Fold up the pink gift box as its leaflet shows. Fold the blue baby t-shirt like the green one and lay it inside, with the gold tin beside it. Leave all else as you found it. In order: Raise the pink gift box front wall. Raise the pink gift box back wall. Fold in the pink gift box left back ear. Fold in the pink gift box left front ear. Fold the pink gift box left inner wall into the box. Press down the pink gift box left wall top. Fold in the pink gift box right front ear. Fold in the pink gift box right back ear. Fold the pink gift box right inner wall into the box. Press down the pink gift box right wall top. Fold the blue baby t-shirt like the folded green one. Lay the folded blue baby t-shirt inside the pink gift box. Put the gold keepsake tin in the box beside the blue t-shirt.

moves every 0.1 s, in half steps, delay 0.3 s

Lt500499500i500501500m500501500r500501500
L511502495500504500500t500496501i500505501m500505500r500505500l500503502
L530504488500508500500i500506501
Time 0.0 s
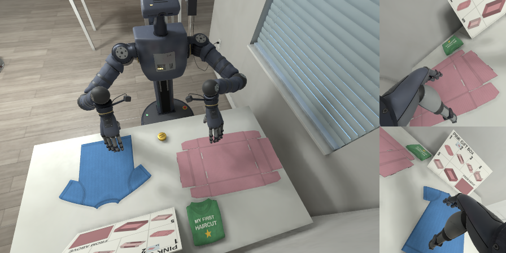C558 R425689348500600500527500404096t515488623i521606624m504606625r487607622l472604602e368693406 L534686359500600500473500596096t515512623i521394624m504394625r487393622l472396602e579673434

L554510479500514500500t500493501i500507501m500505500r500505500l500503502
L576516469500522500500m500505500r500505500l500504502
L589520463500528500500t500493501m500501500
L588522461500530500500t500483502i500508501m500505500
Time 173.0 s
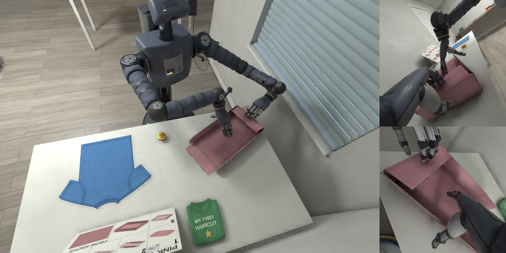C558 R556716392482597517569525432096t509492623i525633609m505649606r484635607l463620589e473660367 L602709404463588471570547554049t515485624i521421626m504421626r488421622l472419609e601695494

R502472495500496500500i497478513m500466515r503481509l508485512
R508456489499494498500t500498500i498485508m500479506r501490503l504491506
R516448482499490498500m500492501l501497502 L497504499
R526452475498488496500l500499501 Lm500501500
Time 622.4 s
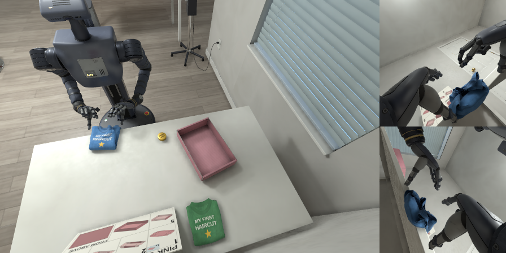C558 R370718388540509409558421518096t515488623i524601626m506606625r490540566l478539560e293719492 L404714393479524405527594518096t515512623i521395624m504394625r487393622l472399604e427724520

R505506497511498473500e503512488 L489514492506492513500
R506508499511498473500e502512486 L489512494507492515500
R508508498511498473500e503510483 L489514494509494514500
R508506498511498473500e503510483 L489514492508494512500
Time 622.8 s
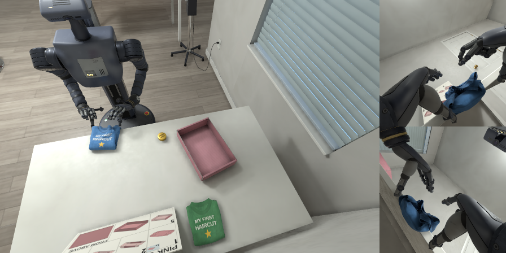C558 R371719388544508411537408511096t515488623i524601626m506606625r490540566l478539560e294721490 L402718391481527406516596525096t515512623i521395624m504394625r487393622l472399604e421723520

R505506497511498473500e503512483 L489512492506494513500
R505508497512498474500e501512484 L490512493506494513500e471496496
R504506498509498481500e501508484 L491510495505494511500e483496497
R504504500505498487500 L494506496503496507500
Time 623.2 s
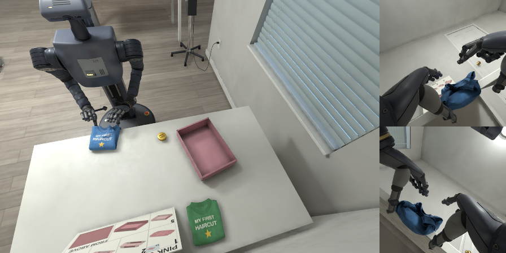C558 R373721388547505412517402503096t515488623i524601626m506606625r490540566l478539560e295724486 L399721389483531406505595530096t515512623i521395624m504394625r487393622l472399604e413722519

R503502501503498492500
R500500500501500497500 L500502500
hold
hold
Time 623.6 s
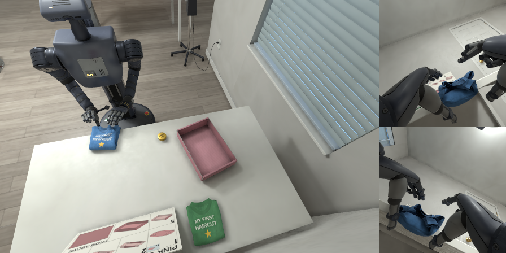C558 R374722387549504413502400497096t515488623i524601626m506606625r490540566l478539560e295726483 L397723388484533407496594534096t515512623i521395624m504394625r487393622l472399604e408722519

hold
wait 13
R506500489e497508484 L503502488
R510500478e497516470 L505504478e512518479
R510502473e501516469 L507504472e518522476
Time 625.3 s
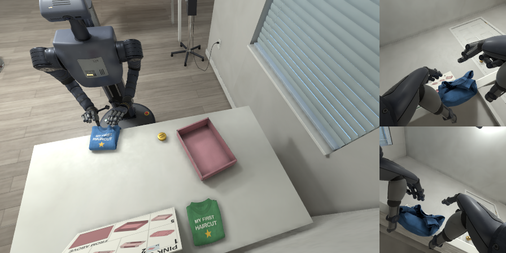C558 R374722387549503413501400497096t515488623i524601626m506606625r490540566l478539560e295726484 L397723388484533407496594534096t515512623i521395624m504394625r487393622l472399604e408722519

R511502475e503514472 L506502475e518520476
R511502477 L505500478e514516478
R510500478 L505500478e514516478
R508498479 L505500478e514514478
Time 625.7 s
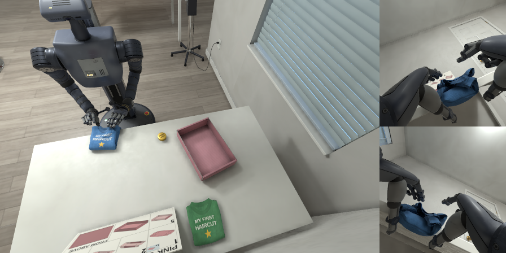C558 R375722383549503413500400497096t515488623i524601626m506606625r490540566l478539560e295728479 L398724384484533407496594534096t515512623i521395624m504394625r487393622l472399604e410725515

R506500480 L506500480e513514481
R507498481 L505498482e509512482
R506498484 L503498483
R505498491 L501498488
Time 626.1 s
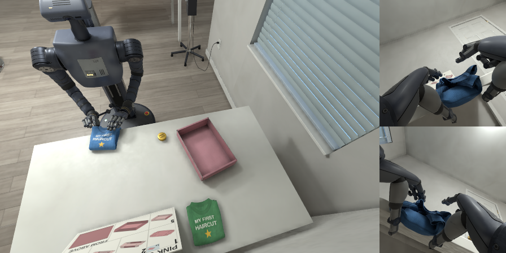C558 R377722378549503413501400497096t515488623i524601626m506606625r490540566l478539560e297731475 L399724379484533407496594534096t515512623i521395624m504394625r487393622l472399604e413728510

hold
hold
L501500502
hold
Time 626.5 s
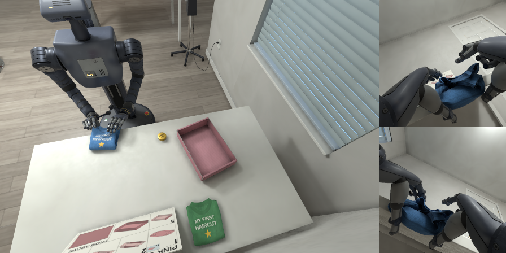C558 R378722375549503413501400497096t515488623i524601626m506606625r490540566l478539560e298732472 L400724376484533407496594534096t515512623i521395624m504394625r487393622l472399604e415730507

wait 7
Rt500503501i500502500m500498501 Lt500499500i500501501m500501500r500501500l500499500
R499498503t500513501i500494499m500490500 L499498503t500491501i500514501m500509500r500509500l500509504
R498496505t500516501i500491500m500487500 L499494507t500486501i500517501m500512500r500512500l500510505
R497496508i500489500m500489500 L498492510t500485501i500513500m500512500r500512500l500508503
R497496508t500504500i500489500m500488500 L498494510t500487500i500511500m500512500r500512500l500509502
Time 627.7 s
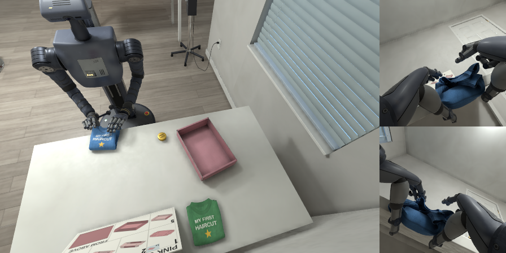C558 R378722376549503413501400497096t515489623i524602626m506605625r490540566l478539560e299732472 L400724376484533407496594534096t515511623i521395624m504394625r487394622l472399604e415730507

R497494508t500497500i500489500m500488500 L496494511t500488500i500506500m500512500r500512500l500506501
R497494508t500502501i500501500m500497500 L496492511t501500500i500505500m500512500r500511500l500502500
R499492507t500511500i500502500m500501500r500500499l501500499 L497490512t500501500i500504500m500505500r500505500l499498499
R499492507t500517500i500501500m500501500r500500497l501500498 L498490510t500497500i500501500m500499500r500506500l499499498
